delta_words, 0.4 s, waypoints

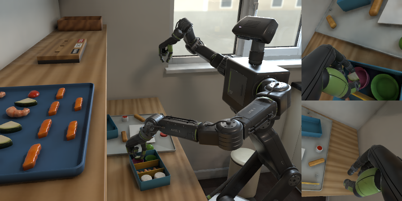R 84 366 1432, 0 100 -1, -97 0 25, 2, tips 15 35 124, 16 59 126, 7 44 74, -10 41 66, -21 39 59. L -56 689 956, 6 100 -2, 88 -7 -47, 8, tips 15 -31 124, 15 -63 126, 7 -44 70, -10 -41 62, -21 -40 57. Base. Camera 740, 0 40 92, 100 0 0

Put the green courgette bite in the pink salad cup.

R right 1 tipaway 0 open 1t500499500i500500500m500500500r500500500l500500500 L right 2 down 12 tipaway 0 close 8t500496499i500504499m500500500r500500500l500500500 B500500500
